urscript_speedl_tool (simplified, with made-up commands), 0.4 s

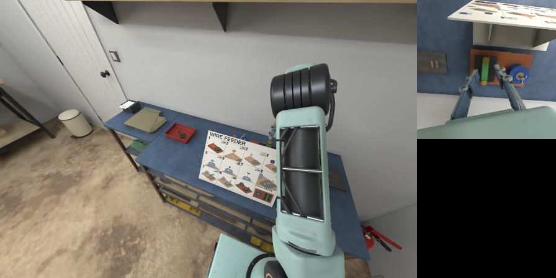R 357 507 521, -2 100 -3, -100 -2 6, 44. Base. Camera 1543, 0 71 70, 100 0 0

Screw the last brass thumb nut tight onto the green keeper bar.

halt
